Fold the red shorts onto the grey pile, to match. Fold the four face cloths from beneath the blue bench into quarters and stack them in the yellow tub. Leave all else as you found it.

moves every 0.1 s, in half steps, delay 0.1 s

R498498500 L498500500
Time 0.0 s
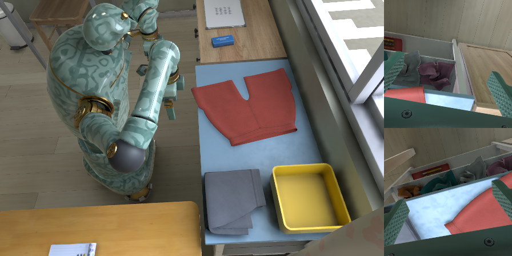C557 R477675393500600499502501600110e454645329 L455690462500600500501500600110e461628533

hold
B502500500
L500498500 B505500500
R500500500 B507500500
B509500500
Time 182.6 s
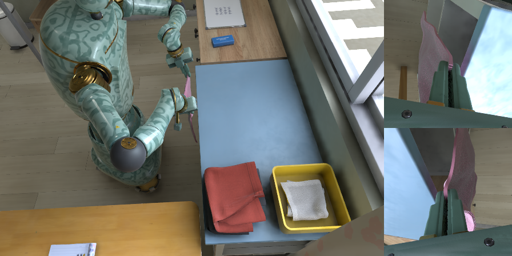C557 R489718420525587542404529496003e454649332 L487719471529595489596471505003e472684547

R505440489501500508500 L505440489501500508500
R501460494501500506500 L501460492
hold
hold
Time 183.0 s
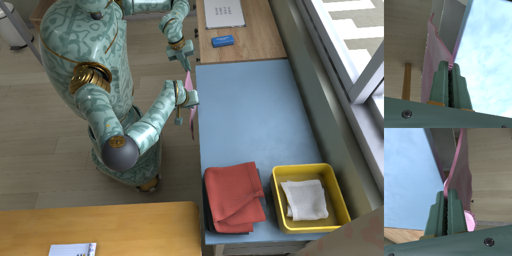C557 R490708418521588542403525496003e450644330 L487709469525596490597475504003e477673545

hold
hold
hold
hold
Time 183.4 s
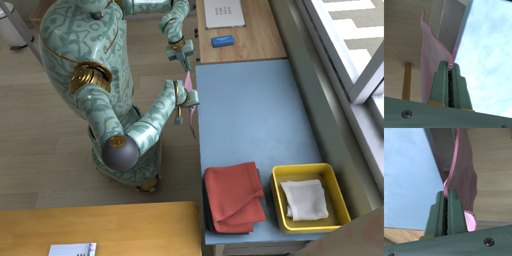C557 R490708418521588542403525496003e450644330 L487709469525596490597475505003e477672545

hold
hold
hold
hold
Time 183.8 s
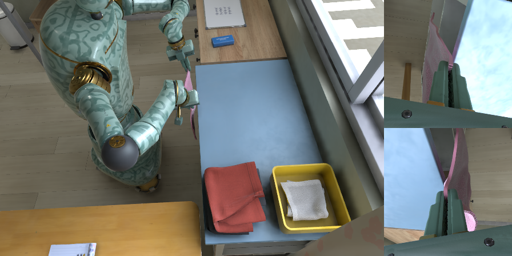C557 R490708418521588542403525496003e450644330 L488709469525596490597475505003e477673545

hold
hold
hold
hold
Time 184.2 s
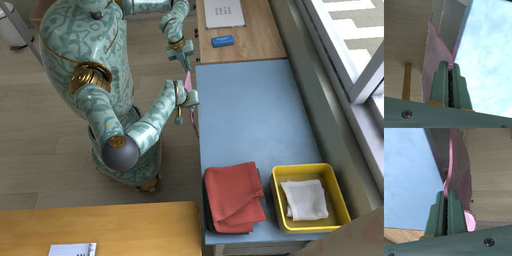C557 R490708418521588542403525496003e450644330 L488709469525596490597475505003e477673545

hold
hold
hold
hold
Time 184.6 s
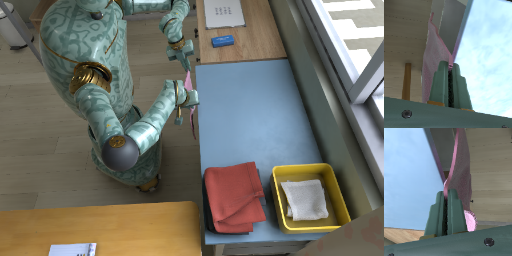C557 R490708418521588542403525496003e450644330 L488709469525596490597475505003e477673545

hold
hold
hold
R502498498 L502498500
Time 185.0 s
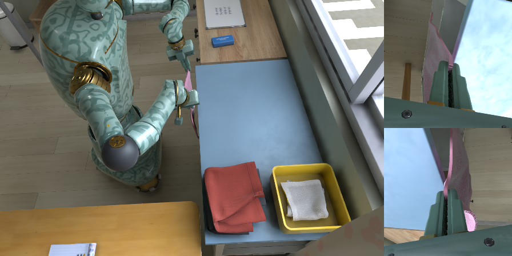C557 R490708418521588542403525496003e450644330 L488709469525596490597475505003e477673545

R511494495 L512494499
R523490491 L522490495
R529488488500500498500 L528488495500500498500
R529486486500500496500 L530486494500500496500
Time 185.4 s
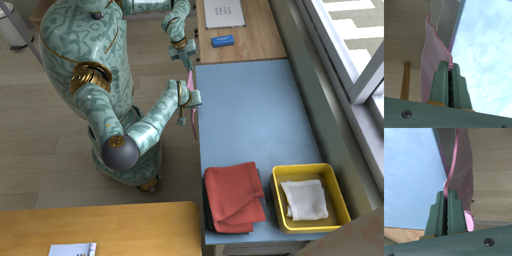C557 R493707416521588542403525496003e450643330 L491708469525596490597475504003e478672544

R527486487 L528486495500500496500
R531486488500500496500 L530486494500500496500
R543490491499500494500 L542488495499500494500e501510490
R555492491501500492500 L556490495499500492500
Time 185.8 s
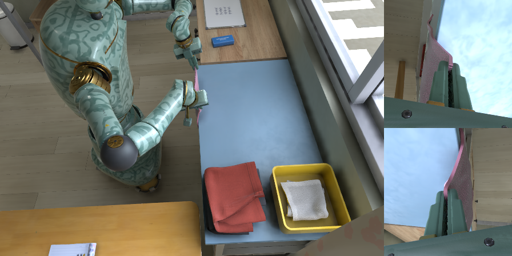C557 R500705414524588542404528495003e450643330 L497705467528595489596472505003e478671543

R562492492501500492500e518492512 L564494494501500490500
R564492492501500490500e520490516 L564492492501500490500
R566490492499500490500 L564490492501500490500
R564490492499502490500 L564490494499500490500
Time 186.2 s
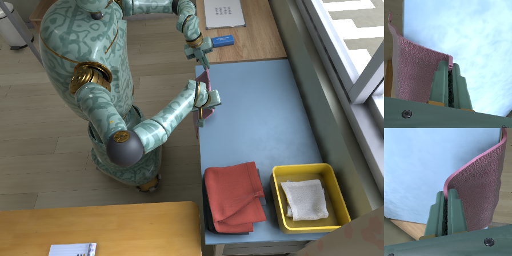C557 R513703412529586542406534495003e453642332 L510704466534594490594466504003e479674540

R564492492501502490500 L564492492499500488500
R564492492501500488500 L564492494501500488500
R563492490501500490500 L564492492501500488500
R563490490501500490500 L564490492501500490500
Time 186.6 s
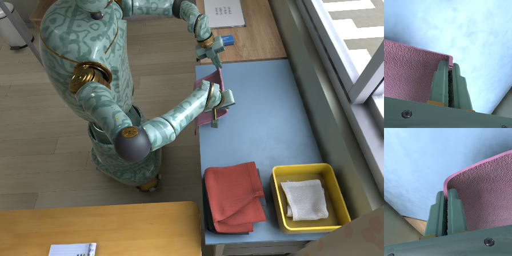C557 R526702411535584543409540496003e458642335 L524703465540591490592460504003e479675535

R560488493501500490500 L562488494501500490500
R556484495499500490500 L558484497501500488500
R554484495499502490500 L556482497499500488500
R554482497501502490500e521496520 L556482497499500490500
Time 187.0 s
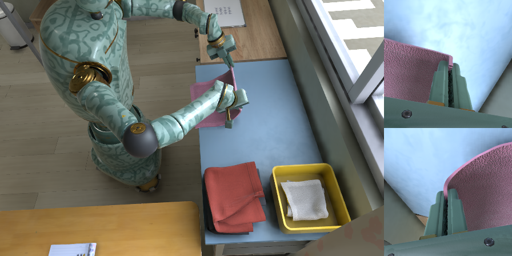C557 R539699410539581543411545495003e462643339 L536700464546588490589455504003e480675530

R556484495501500490500e521494522 L556482495501498490500
R556484495499500490500e521498522 L556482495501498490500
R554484495501500490500 L556482495501500488500
R554484495501500490500 L556484495499500488500
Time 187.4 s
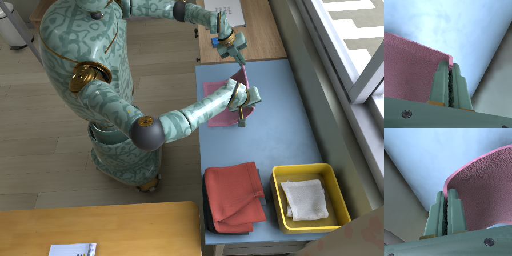C557 R551696409545579543414551496003e467642344 L548697463550586491586450504003e482673525

R556482495501500490500 L558482495499500490500
R552484496499500492500 L552482496501500490500
R532490496499502494500 L532488498
L512494499
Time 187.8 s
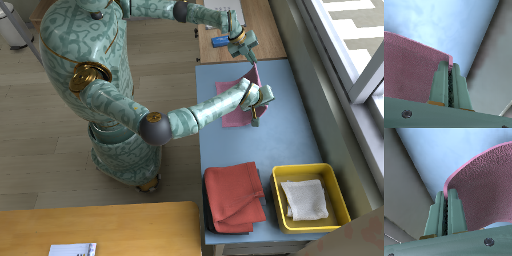C557 R562694408549576543417556496003e472645348 L559695462556583491583445504003e483670519

R498496500
R498496500 L498496500
hold
hold
hold
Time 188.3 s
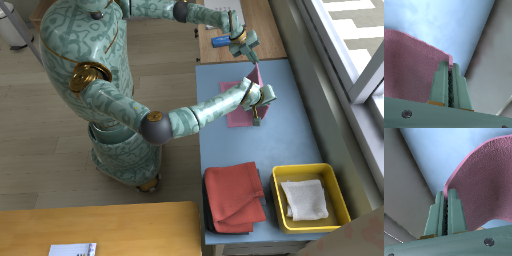C557 R562693408550576543417556496003e472645349 L560694462556582491583444504003e483669519

L498498500500500498500
hold
hold
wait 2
R485500496501496496500 L481500496500496496500
